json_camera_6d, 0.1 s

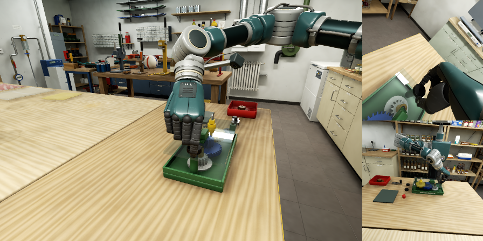R 25 57 400, 1 92 38, -12 38 -92, 12, tips 12 28 124, 17 65 125, 7 44 66, -10 40 59, -21 40 53. Base. Camera 290, -1 -93 -37
{"arm": {"position": [0.025, 0.057, 0.400], "rotation": [0.993, 0.039, -0.110, -0.117, 0.380, -0.918], "gripper": 0.012, "thumb": [0.012, 0.028, 0.124], "index": [0.017, 0.065, 0.125], "middle": [0.007, 0.044, 0.066], "ring": [-0.010, 0.040, 0.059], "little": [-0.021, 0.040, 0.053]}, "base": [0.000, 0.000, 0.000]}

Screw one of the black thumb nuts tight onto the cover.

{"arm": {"position": [0.027, 0.057, 0.398], "rotation": [0.861, 0.185, -0.474, -0.509, 0.328, -0.796], "gripper": 0.000, "thumb": [0.019, 0.051, 0.117], "index": [0.019, 0.043, 0.117], "middle": [0.007, 0.044, 0.064], "ring": [-0.010, 0.041, 0.058], "little": [-0.021, 0.041, 0.052]}, "base": [0.000, 0.000, 0.000]}
